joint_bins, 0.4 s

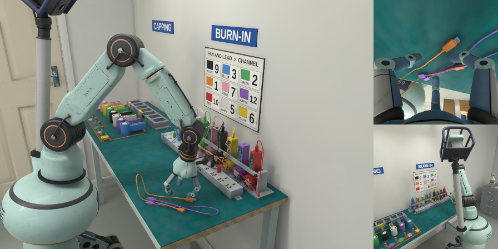R joints 37 27 112 14 47 67, 305 -232 44, -13 18 -97, -43 -89 -11, 61, tips 0 -39 142, 34 19 141, -33 19 140. Torso joints 208. Base. Camera -134 -1077 683, 45 81 -37, 87 -49 -1

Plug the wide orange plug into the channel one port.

125 117 148 125 78 116 57 128 134 123 120 124 126 135 124 126 128 128 128 128
